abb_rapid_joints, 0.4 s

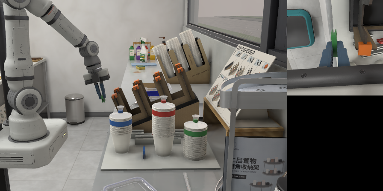R joints -40 -4 138 -13 37 -44, 340 199 183, 22 2 -98, 97 6 22, 8. Torso joints 556. Camera 601 -1214 573, -5 96 -26, 100 5 -1
MoveAbsJ [-40.2,-4.2,137.8,-12.5,36.8,-43.7], vmax, fine, tool0;
g_MoveTo 8.3;
Set_torso [556.2];

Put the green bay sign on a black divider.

MoveAbsJ [-42.7,3.2,133.1,-25.1,29.9,-29.6], vmax, fine, tool0;
g_MoveTo 0.0;
